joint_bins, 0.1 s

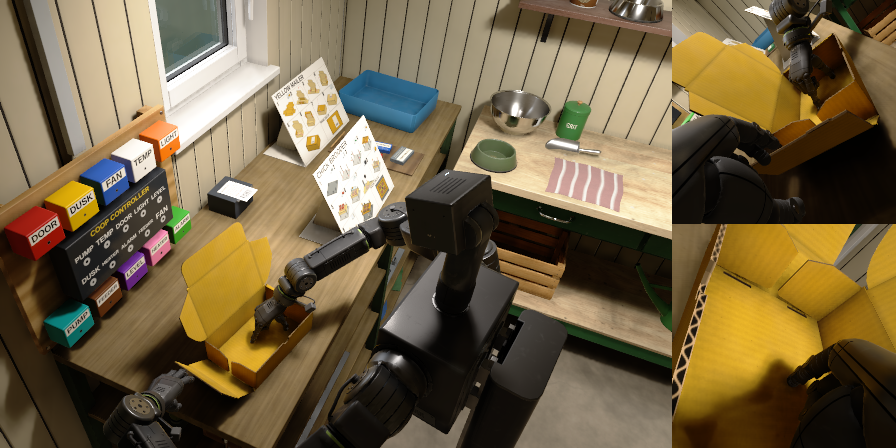R joints 67 32 -97 90 70 -35 0, 508 -25 11, 1 1 -100, 46 89 1, 60, tips 13 -11 102, 13 87 104, 5 37 62, -8 33 56, -18 32 50. L joints 25 63 -25 92 110 -68 -65, 484 308 126, 8 -22 -97, -34 91 -24, 45, tips 13 -36 104, 18 -96 101, 4 -90 102, -11 -81 98, -21 -69 86. Torso joints 795. Base. Camera -116 712 1210, 39 -66 -64, -83 -55 6

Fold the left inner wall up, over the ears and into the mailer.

128 128 128 128 128 128 128 143 128 128 128 128 128 128 128 128 128 128 128 128 128 128 128 128 128 128 128 128 128 128 154 128 128 128 128 128 128 127 127 128 128 126 129 128 127 128 128 128 128 128
